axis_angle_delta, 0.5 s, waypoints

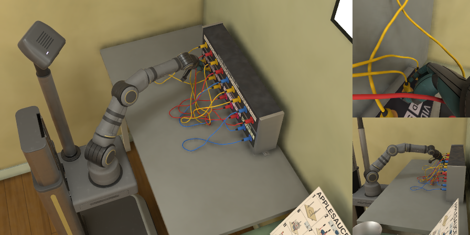R 640 291 62, 70 -16 -70, 5 98 -18, 18, tips 13 18 105, 13 61 105, 6 36 60. Base. Camera 9 -1135 1580, 20 61 -77, 94 -34 -2

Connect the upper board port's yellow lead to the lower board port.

position: -5.4 -0.2 2.0; gripper: 1.9; thumb: 0.0 0.0 0.0; index: 0.0 0.0 0.0; middle: -0.1 0.1 0.2
base: 0.0 0.0 0.0
